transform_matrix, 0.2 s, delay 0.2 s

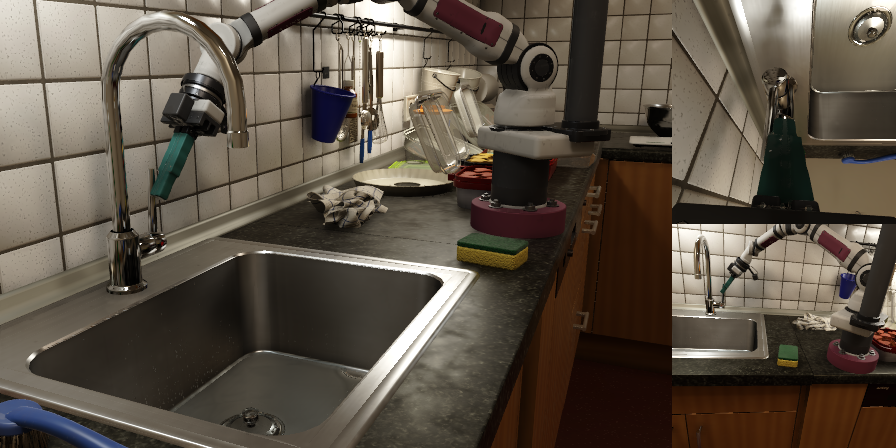R 644 58 988, 47 33 -82, -57 82 0, 0. Camera 721 973 1164, -34 -91 -25, -94 35 0
matrix: -0.672 -0.575 0.467 0.644 -0.469 0.818 0.332 0.058 -0.573 0.004 -0.819 0.988; gripper: 0.000

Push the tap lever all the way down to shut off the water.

matrix: -0.663 -0.589 0.463 0.639 -0.491 0.808 0.325 0.059 -0.565 -0.012 -0.825 0.987
